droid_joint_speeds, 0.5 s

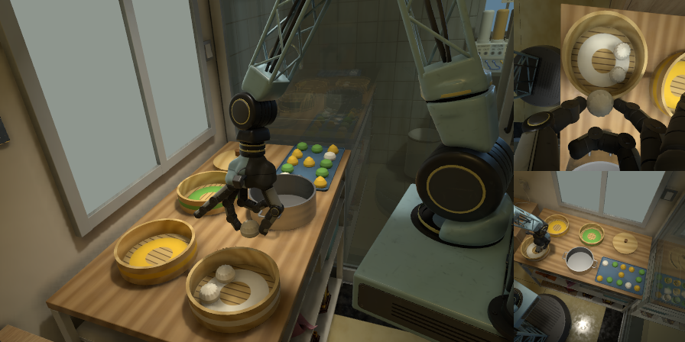R joints 5 14 15 137 17 29 -20, 477 121 149, -1 20 -98, 97 25 4, 45, tips 0 -34 175, 30 129 153, 0 34 179, -30 -25 119. Torso joints 486. Camera 11 672 654, 55 -70 -45, -81 -58 -8

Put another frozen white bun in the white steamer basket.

[-0.43, 0.11, 0.13, -0.05, -0.11, -0.12, 0.35, 0.80, 0.000, 0.000, 0.000, 0.000, 0.000, 0.000, 0.000, 0.000, 0.000, 0.000, 0.000, 0.000, 0.000]
